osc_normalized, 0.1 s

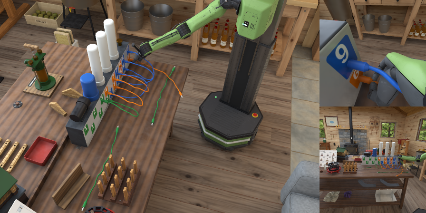R 462 -634 833, 41 -41 -81, -91 -30 -30, 0, tips 17 38 106, 19 54 109, 7 45 63, -10 43 56. Base. Camera 1757 456 2345, -54 -36 -76, -56 83 0

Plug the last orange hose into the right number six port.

[0.003, 0.001, 0.002, 0.000, 0.000, 0.000, 1.00, 0.000, 0.000, 0.000, 0.000, 0.000, 0.000, 0.000, 0.000, 0.000, 0.000, 0.000, 0.000, 0.000, 0.000, 0.000]
